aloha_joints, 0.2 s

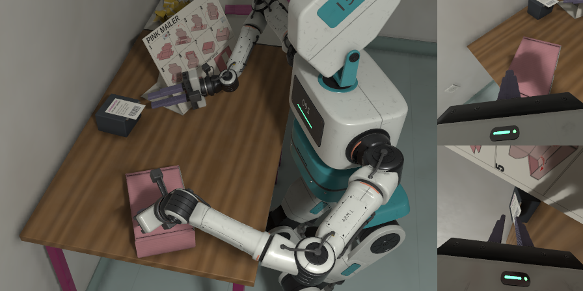R joints 28 91 -63 133 -28 -55 22, 503 -396 113, 97 -13 -22, -22 2 -98, 28. L joints 82 39 -73 81 -81 61 -25, 617 89 143, 30 -60 -74, -89 -45 1, 0. Torso joints 252. Base. Camera 657 975 1247, -19 -69 -70, -96 27 0
[1.423, 0.679, -1.279, 1.414, -1.411, 1.072, -0.443, 0.00, 0.482, 1.580, -1.104, 2.329, -0.489, -0.957, 0.381, 0.22, 0.252, 0.000, 0.000, 0.000]

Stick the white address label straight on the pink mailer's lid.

[1.423, 0.678, -1.280, 1.413, -1.411, 1.072, -0.442, 0.00, 0.423, 1.467, -1.152, 2.233, -0.738, -1.045, 0.493, 0.22, 0.252, 0.000, 0.000, 0.000]
